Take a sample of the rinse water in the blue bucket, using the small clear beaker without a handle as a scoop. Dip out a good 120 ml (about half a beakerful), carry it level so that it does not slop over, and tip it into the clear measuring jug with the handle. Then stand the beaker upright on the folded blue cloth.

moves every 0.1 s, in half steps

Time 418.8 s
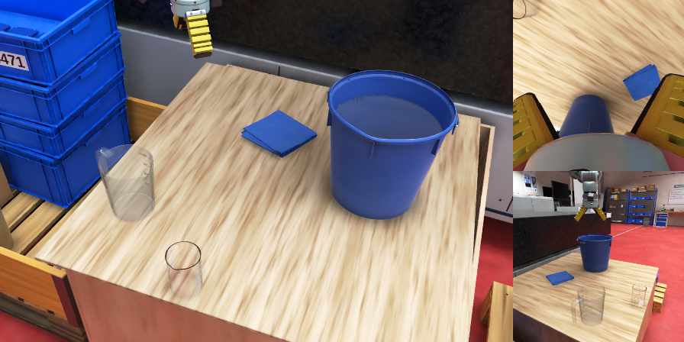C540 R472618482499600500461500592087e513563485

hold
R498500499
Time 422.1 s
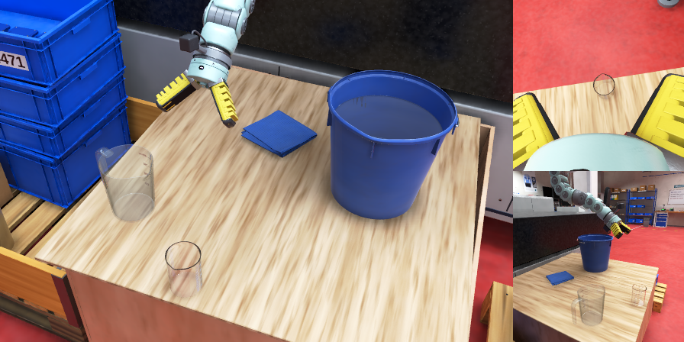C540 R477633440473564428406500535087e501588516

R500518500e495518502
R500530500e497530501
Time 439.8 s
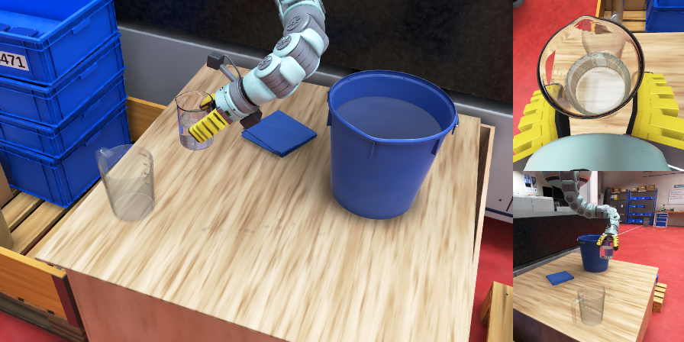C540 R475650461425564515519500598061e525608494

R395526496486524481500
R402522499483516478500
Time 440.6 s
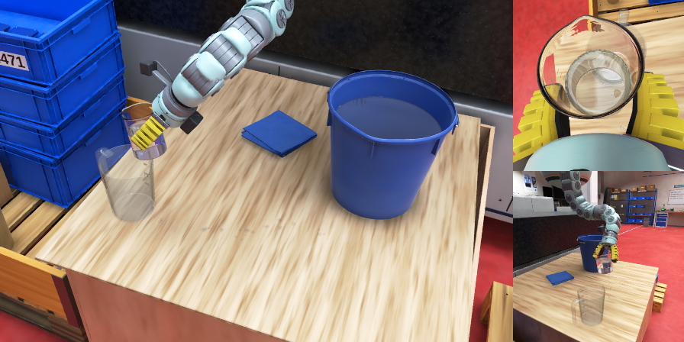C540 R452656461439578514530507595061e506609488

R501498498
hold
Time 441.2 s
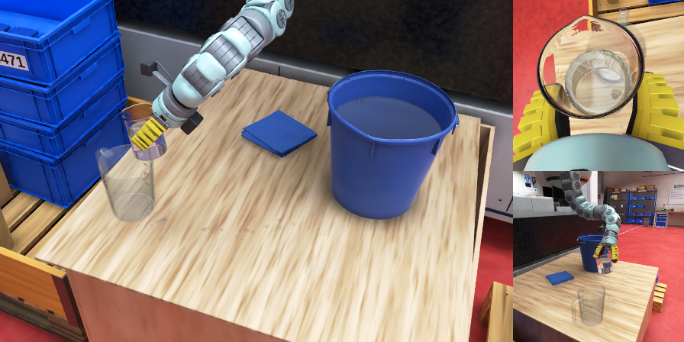C540 R452657461439578514530507595061e506609488

R500532500e505534498
R500546500e503546499
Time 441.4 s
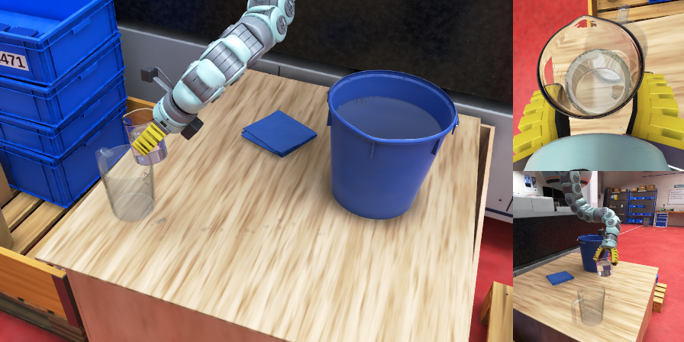C540 R452661461439578514531507595061e507612488

R501548498e500546500
R499542497e500544500
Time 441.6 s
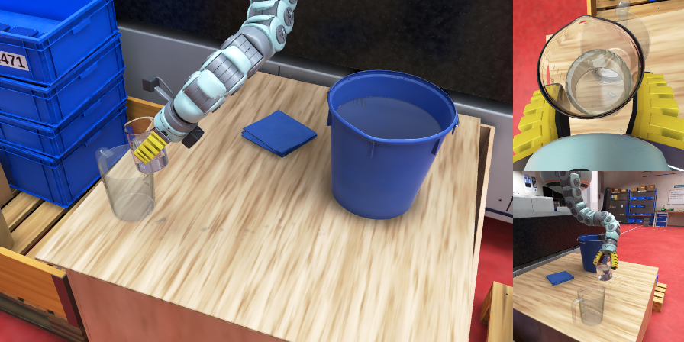C540 R452666461439578514531507595061e506617488

R501528498e502536501
Re502518501
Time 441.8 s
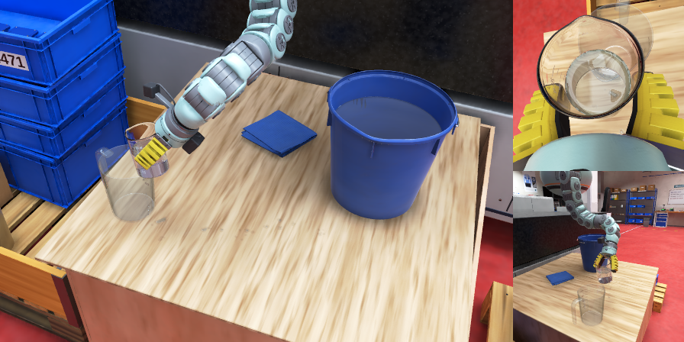C540 R452669461439578514530507595061e506621488

hold
hold
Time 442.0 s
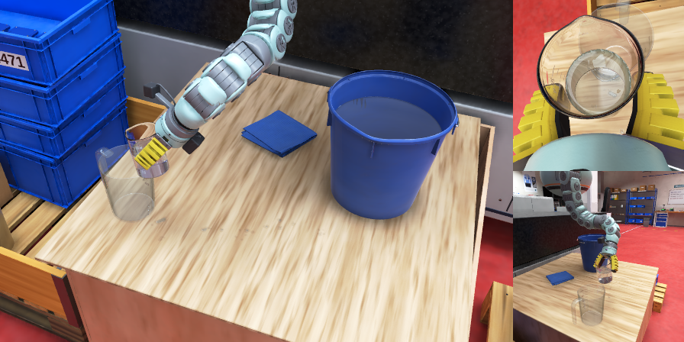C540 R452668461438578514530507595061e507622488

hold
hold
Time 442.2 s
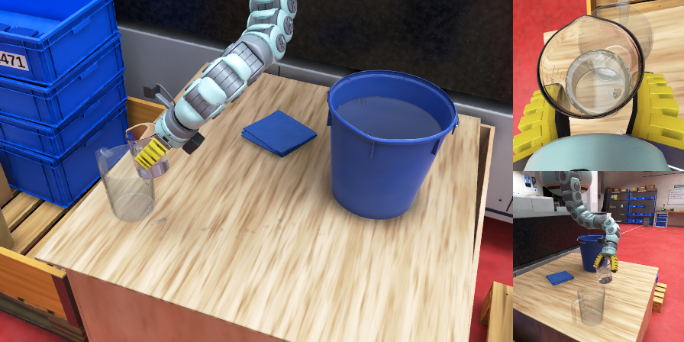C540 R452669461439578514530507595061e507622488

R499498497495502496500
R500496496489504489500
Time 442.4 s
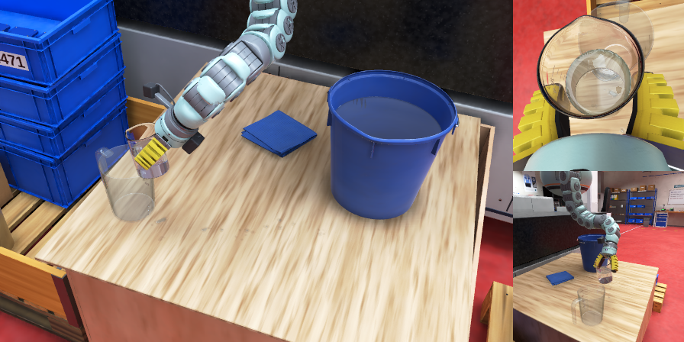C540 R452668461440579513531508595061e506622488

R498494495484506482500
R496494494482508477500
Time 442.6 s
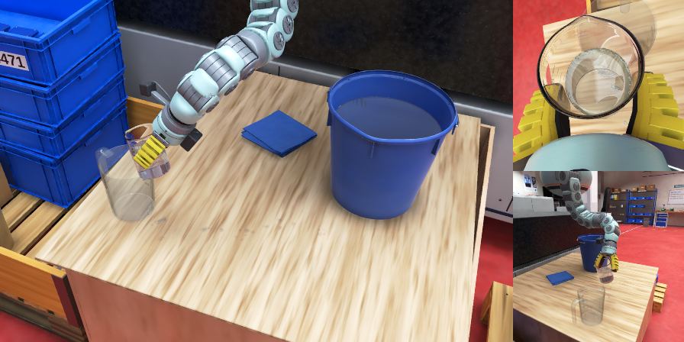C540 R452668461446584509534512593061e506621488

R492496494479510473500
R491498496475510472500
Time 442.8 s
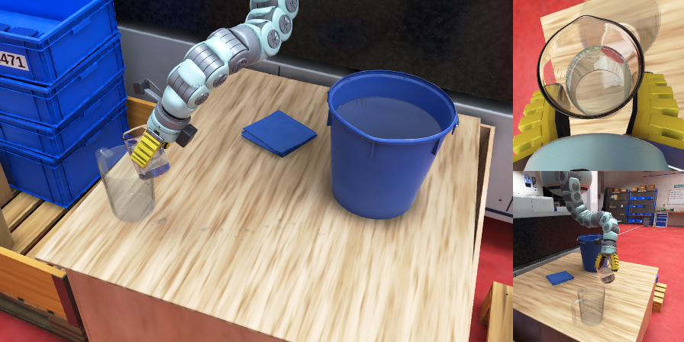C540 R451668460455589504539515591061e504619487

R490502498473508471500
R490502498472508473500
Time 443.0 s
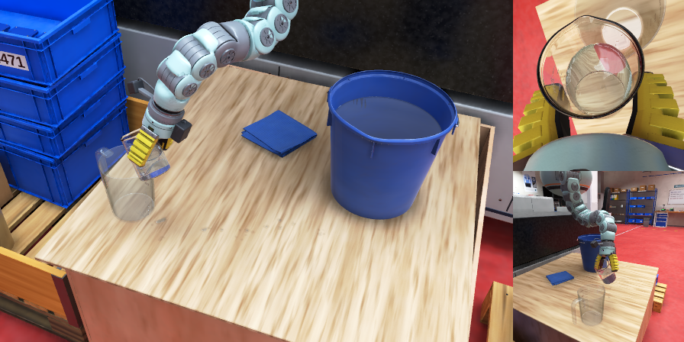C540 R450668460464593497543520588061e501619488

R486504498474510474500
R487506499474510474500
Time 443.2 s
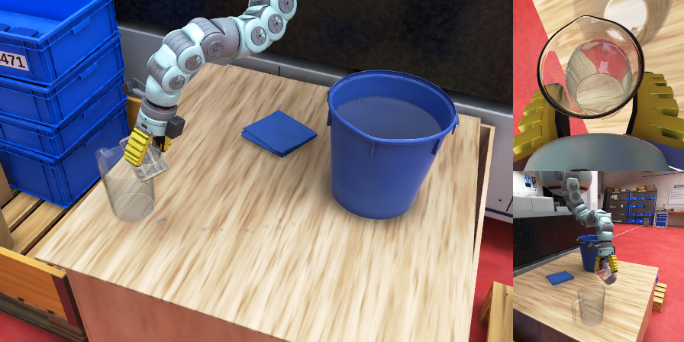C540 R448669460472596489548523585061e498618488

R489506500473508476500
R492506499475508478500
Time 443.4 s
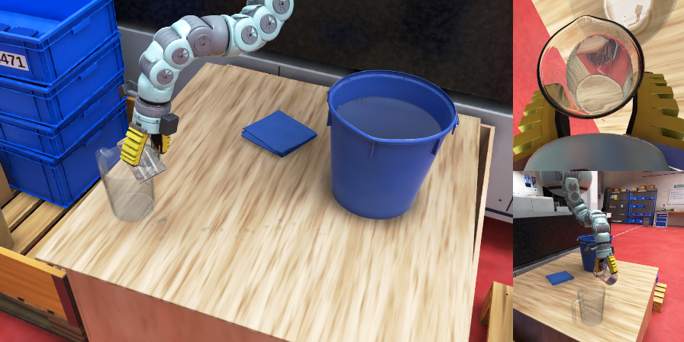C540 R447670460480596481552527581061e495618489

R494504499476508479500
R493502497477508482500
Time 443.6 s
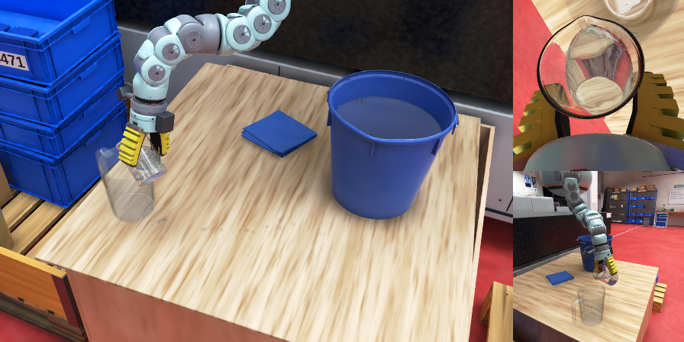C540 R447670460487596474557529577061e492618490

R492500499478508484500
R492502499478506484500
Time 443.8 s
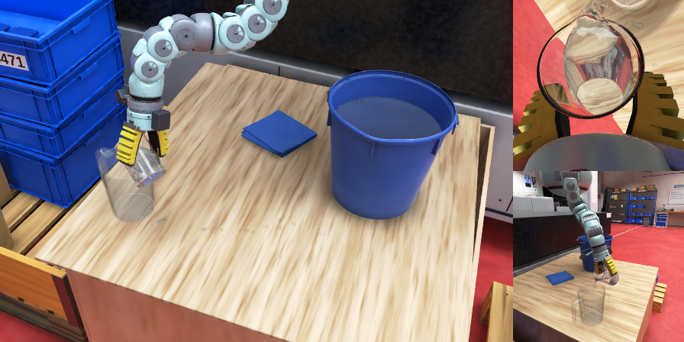C540 R446671460491594467560532573061e490618491

R493502501479506482500
R493500501479506482500
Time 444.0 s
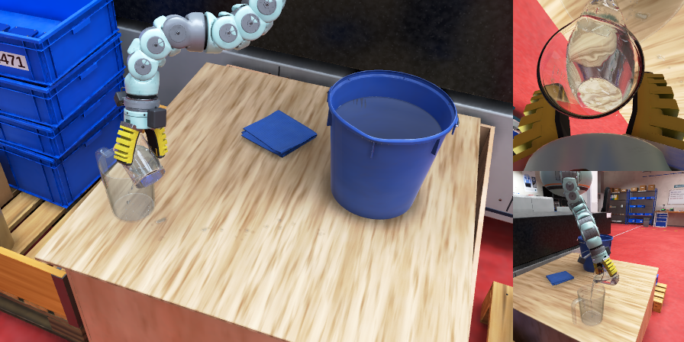C540 R445671460496592460564533570061e487618492

R495500502479508482500
R495498502478508484500
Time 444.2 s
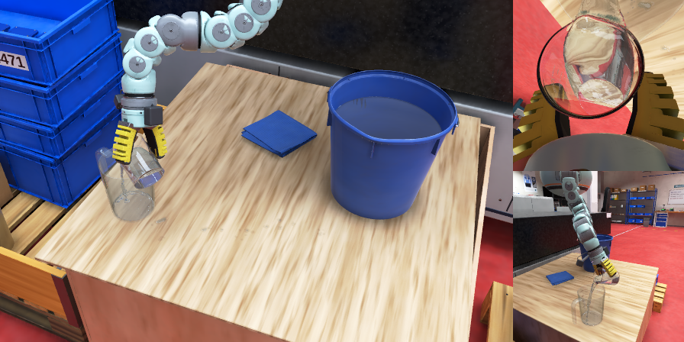C540 R445671460499589455566534567061e485619493

R492496503478506484500
R489494504478506484500
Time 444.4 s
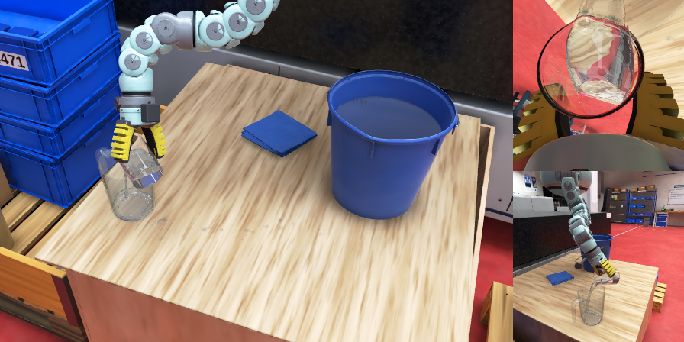C540 R444671460504585447571535561061e483619495

R489494506478506484500
R491492507478508486500
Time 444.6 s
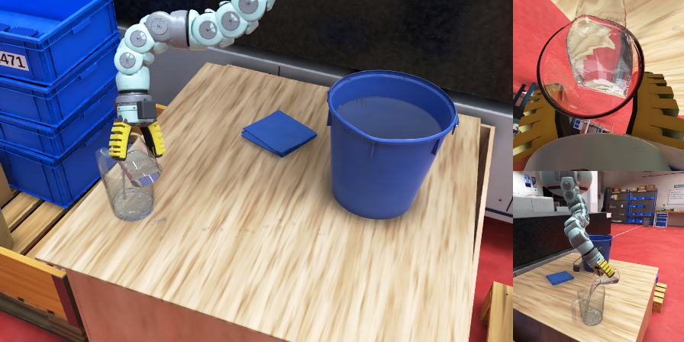C540 R443670461507580441574536557061e480620497

R491490507478508486500
R491490507477506483500
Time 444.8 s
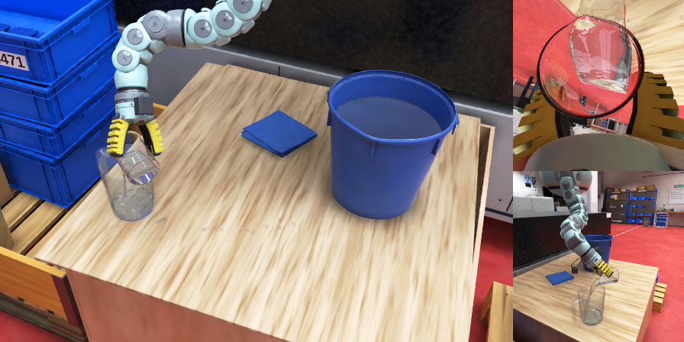C540 R442670462509575434577536552061e478620499

R490490509475506483500
R487486510474508485500
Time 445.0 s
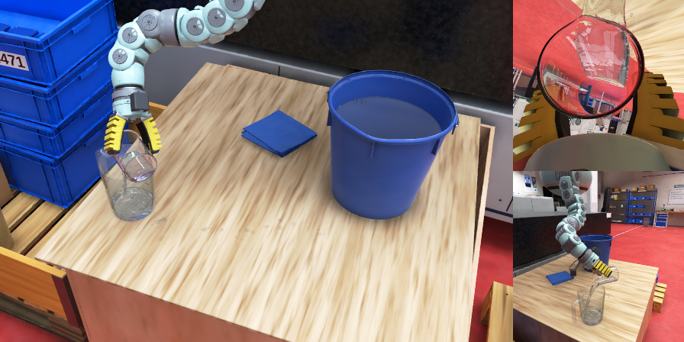C540 R441669462511570429580536548061e474620502

R492488509474508485500
R490490509477506488500
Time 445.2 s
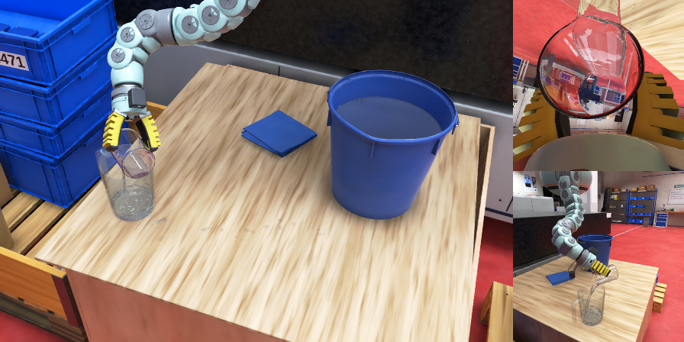C540 R440668463513561421584536542061e472621506

R492492509482504490500
R492492508488504493500
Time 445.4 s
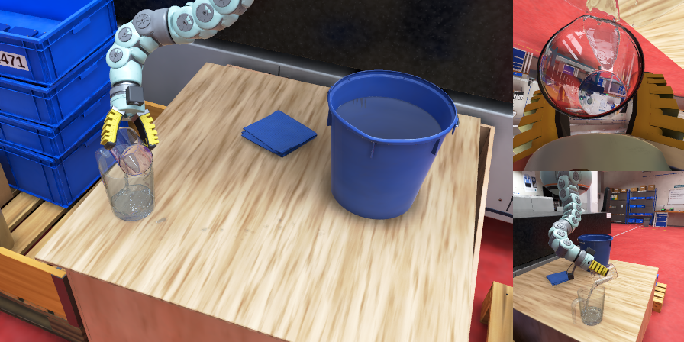C540 R439667464514556418585536539061e470621508

hold
hold
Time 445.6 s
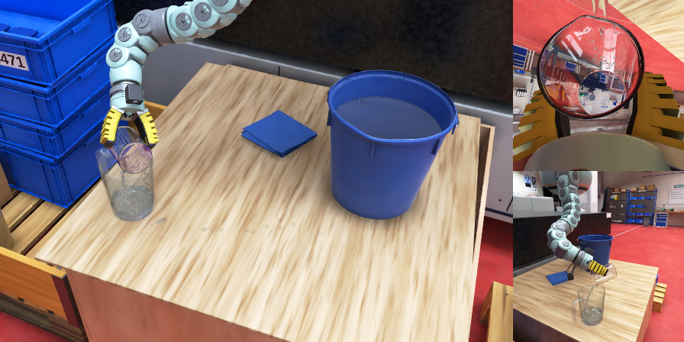C540 R439667465514554417586535537061e469621510

hold
hold
